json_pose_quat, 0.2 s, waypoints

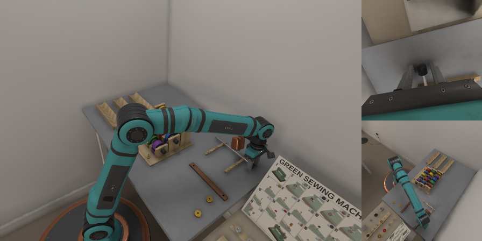R 819 -15 18, 5 -11 -99, -92 -39 0, 41. Camera 246 -585 811, 24 76 -61, 96 -26 6
{"arm": {"position": [0.819, -0.015, 0.018], "rotation": [0.035, 0.831, -0.553, 0.051], "gripper": 0.041}}

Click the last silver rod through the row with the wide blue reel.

{"arm": {"gripper": 0.016}}
